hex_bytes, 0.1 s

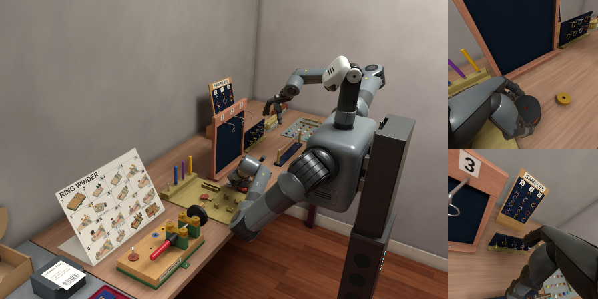R 269 853 1965, -1 100 0, -50 -1 87, 96, tips 17 -11 122, 29 104 124, 6 105 125, -13 40 67. L 122 1050 1647, 30 93 23, 72 -6 -69, 28, tips 16 -16 123, 26 -75 125, 6 -45 63, -14 -42 57. Base. Camera 1069, 2 47 88, 100 -4 0

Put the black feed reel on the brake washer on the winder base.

80080080080080080000C8008008008008008008008008008008008007EC7FE776800800800DE4800800800800800800800800800800800800800800800
